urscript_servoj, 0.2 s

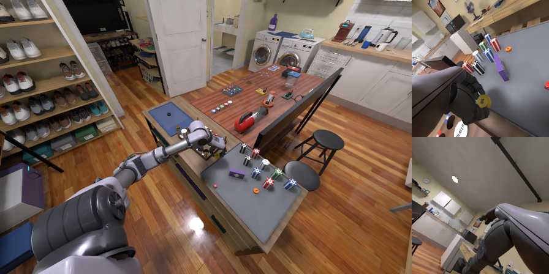R joints -52 32 129 -120 -32 141, 317 -250 189, 88 0 -47, 47 0 88, 96, tips 15 -12 123, 26 105 124, 5 106 125, -16 106 122, -40 102 103. L joints 4 47 107 59 -70 -15, 489 424 96, -1 -1 -100, -88 47 0, 25, tips 15 -26 124, 22 -67 126, 5 -65 126, -12 -43 56, -28 -40 51. Torso joints 547. Base. Head 59 48. Camera 200 68 759, 34 57 -75, 86 -51 0
servoj([-0.9062, 0.5546, 2.2528, -2.0971, -0.5601, 2.4675]) # right
rq_move(0) # right
set_thumb([0.015, -0.012, 0.123]) # right
set_index([0.026, 0.105, 0.124]) # right
set_middle([0.005, 0.106, 0.125]) # right
set_ring([-0.016, 0.106, 0.122]) # right
set_little([-0.040, 0.102, 0.103]) # right
servoj([0.0758, 0.8116, 1.8696, 1.0238, -1.2281, -0.2665]) # left
rq_move(188) # left
set_thumb([0.015, -0.026, 0.124]) # left
set_index([0.022, -0.067, 0.126]) # left
set_middle([0.005, -0.065, 0.126]) # left
set_ring([-0.012, -0.043, 0.056]) # left
set_little([-0.028, -0.040, 0.051]) # left
set_torso([0.547])
set_base([0.000, 0.000, 0.0000])
set_head([1.0341, 0.8406])

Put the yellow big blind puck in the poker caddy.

servoj([-0.9061, 0.5534, 2.2529, -2.0959, -0.5604, 2.4647]) # right
servoj([0.1506, 0.8686, 1.6877, 1.0987, -1.1872, -0.3524]) # left
rq_move(228) # left
set_thumb([0.016, -0.037, 0.122]) # left
set_index([0.022, -0.061, 0.124]) # left
set_middle([0.005, -0.059, 0.124]) # left
set_little([-0.028, -0.040, 0.050]) # left
set_base([0.000, 0.000, 0.0001])
set_head([1.0315, 0.8414])
